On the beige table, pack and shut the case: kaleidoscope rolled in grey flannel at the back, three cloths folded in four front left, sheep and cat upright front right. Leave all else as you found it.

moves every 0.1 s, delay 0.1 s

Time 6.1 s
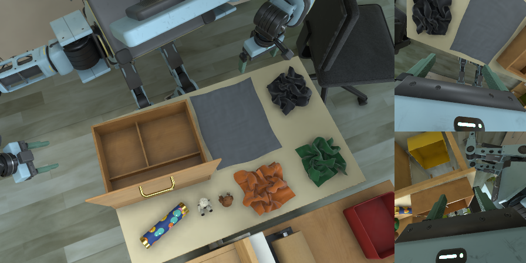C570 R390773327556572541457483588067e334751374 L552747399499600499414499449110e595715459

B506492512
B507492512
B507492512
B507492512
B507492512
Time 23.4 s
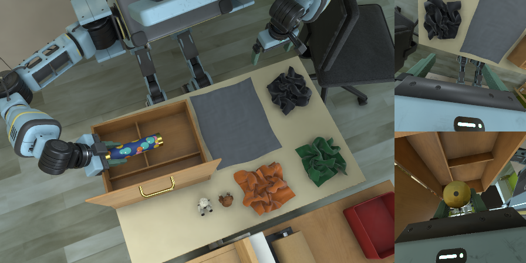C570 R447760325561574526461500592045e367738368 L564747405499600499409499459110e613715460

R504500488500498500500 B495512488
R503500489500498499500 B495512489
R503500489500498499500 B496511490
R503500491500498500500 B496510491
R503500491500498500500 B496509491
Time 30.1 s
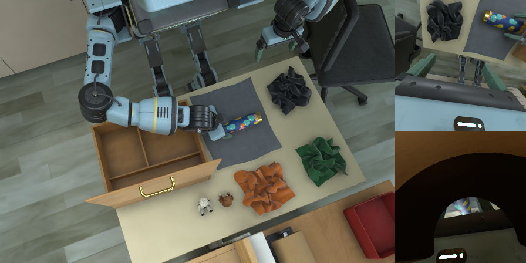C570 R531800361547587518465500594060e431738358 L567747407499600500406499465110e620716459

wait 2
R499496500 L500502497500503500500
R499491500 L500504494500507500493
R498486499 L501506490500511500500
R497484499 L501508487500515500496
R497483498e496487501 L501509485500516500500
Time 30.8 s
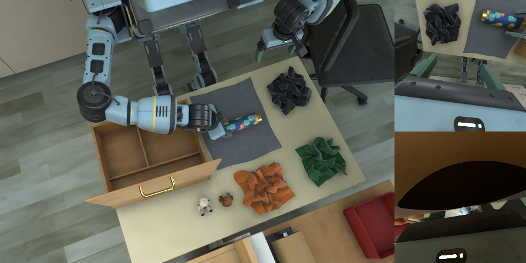C570 R531796361547587518465500594060e429736358 L567749404499600500403499478099e620718455

R498484498e497488502 L500510484500516500496e497504490
R498486499 L500511483500516500500
R498488499 L501511482500516499495
R497493498 L501513482500515500500
R497495497499500500497 L501513482500515500494
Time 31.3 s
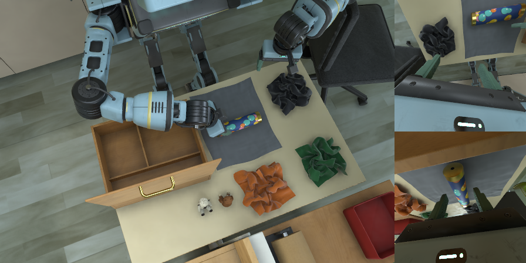C570 R529788360547587518465500594060e428732359 L568755395500600500400500508090e618721449

R497497497498500503500 L500513481500516500500
R497499496498500506500 L499514479500516500493
R498501493498500507500 L499515477499515500500
R498502490498500507495 L499516475499515500493
R499501488497500507500 L499516474500516499500
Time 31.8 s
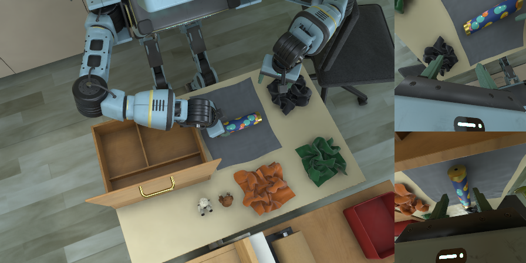C570 R528787357539591515465500594053e431729359 L567763383499600500407499537071e615726440

R499500487497500508497 L499518474500516499493e490505484
R500500486497500508500 L499519474500516500500
R501500486497500507500 L500519473500515500493
R501501485497501507500 L499520474500515500500
R501501484497501507495 L500520475499516500494
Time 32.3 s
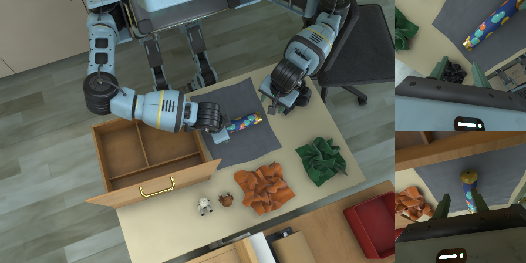C570 R528788350526596510465500594049e440727361 L567773368500600501422499563056e609731431

R502500484497500507500 L501521477499516500500
R503501485497500508497 L501522478500516500494
R503506485497500508500 L502524479500516499500
R503512484497500508496 L502526481500515500495
R504518483497500508500 L502527483500515500500
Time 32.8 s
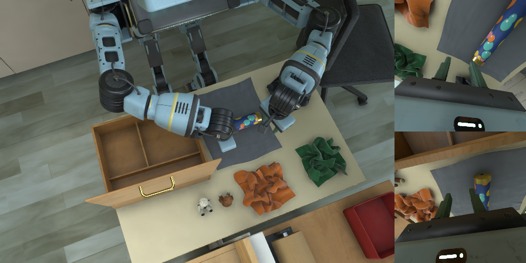C570 R529790341512599504466500594037e451728363 L568785356500600501445500584039e603738423

R505522484497500508500 L503527484499515500497e492510492
R503519486498500506500 L503523487499513500500
R502514490498500504500 L502517491500509500500
R501507494 L500509496500504500500
R500503498499500501500
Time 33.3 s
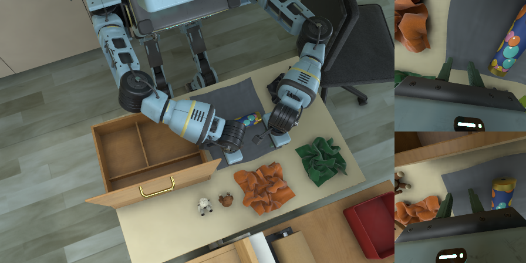C570 R531799334501600500465500594037e461734365 L569798349500600501465499594036e599743420

L500499500
hold
R501501500 L500500499
R501505500 L500504498
R500509500e503501500 L501509498
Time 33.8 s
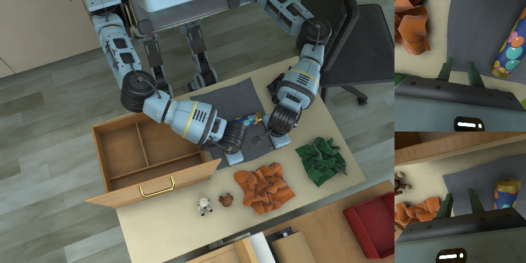C570 R531800334500600500465500594037e462734365 L569798348500600500465500594036e599743420

R500509500 L501510499
R500507500 L500508500
R500506501 L500505500
R500504500 L500504500
hold
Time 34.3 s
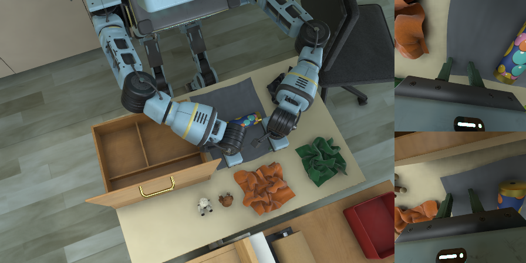C570 R531804334500600500465500594037e462735365 L569802348500600500465500594036e599745419

hold
hold
R500501500 L500501500
R500502500 L500502500
R500502500500500500497 L500502500500501500500
hold
R500502500
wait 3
R500502501501500500496 L500502501500500500494
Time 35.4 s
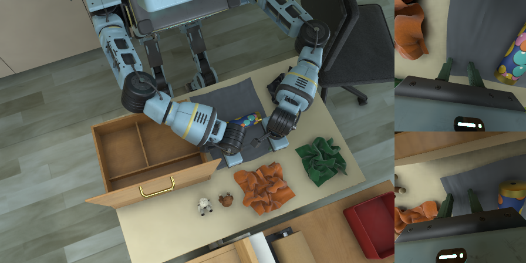C570 R531804334500600500465501594035e462735365 L569802348500600500466500594036e599745419

R499502502501500500490 L499501502500500500490
R499502503 L499501503
R499502503500500500496 L499501503501500500494
R499502503 L499501503
R498502503500500501494 L499501503500500500495
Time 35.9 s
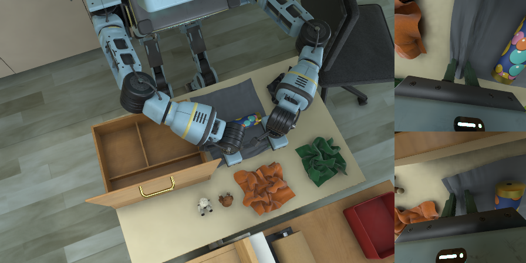C570 R531804335501600500466500594021e461735365 L569802349500600500466500594020e600745420

R498502503 L499502503
R498502503500500500495 L499501502500500500495
R499502503 L499501502
R499502502501500500497 L499501503501500500497
R499502503 L500501503
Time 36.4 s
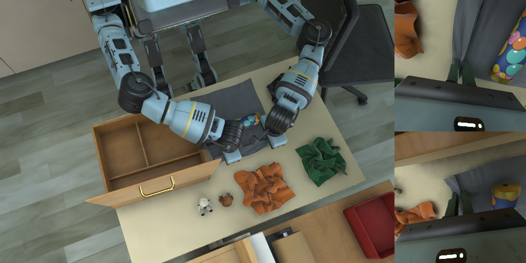C570 R530804336500600500466500594005e460734364 L568802351500600500466500594005e601745421

R498502503 L500502503
hold
R499502501 L500501501500500500500
R499502501500500501495 L500501500500500500495
L500502500
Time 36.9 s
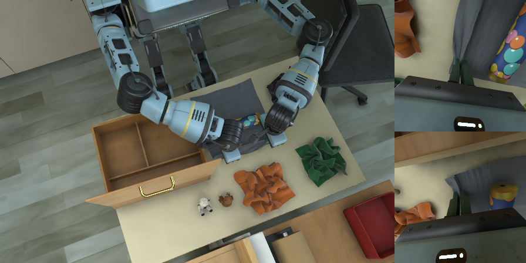C570 R530804337500600500466500594002e459734364 L568802352500600500466500594002e601745421

hold
R500502500500500500500
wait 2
R499499500 L500498501
R499495501 L500494501
R499489502 L499490502
R498485504 L498486504
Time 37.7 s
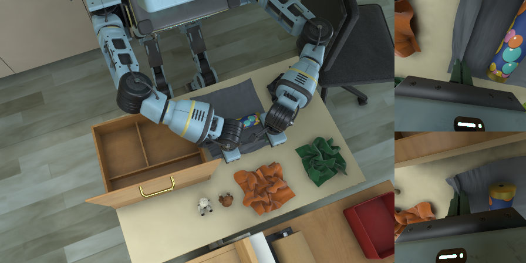C570 R529803338500600500466500594002e458733364 L568801352500600500466500594002e602744422

R498485505 L498485505
R498486506 L498486506e503491503
R497487508 L498487507e503491503
R497487509 L497487509e504492504
R497488510 L496488510e504494504
